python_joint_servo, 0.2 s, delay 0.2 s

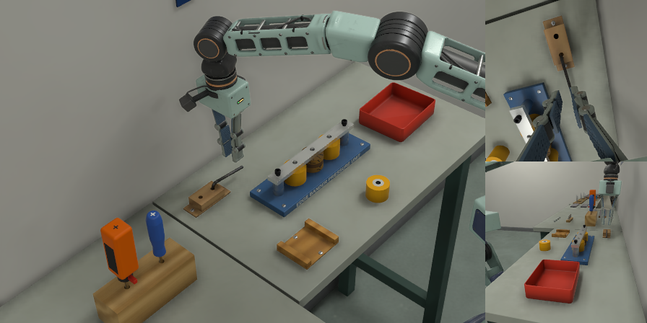R joints -49 64 -12 41 8 79 112, 513 464 99, -1 -7 -100, 94 33 -3, 18. Torso joints 384. Base. Camera -704 1002 1199, 69 -32 -65, -45 -89 -4
arm.servo_j([-0.852, 1.112, -0.205, 0.709, 0.146, 1.385, 1.954])
arm.gripper.move(0.018)
torso.move(0.384)
base.move(0.000, 0.000, 0.000)

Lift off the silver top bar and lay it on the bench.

arm.servo_j([-0.832, 0.807, -0.212, 1.264, 0.142, 1.114, 1.847])
arm.gripper.move(0.040)
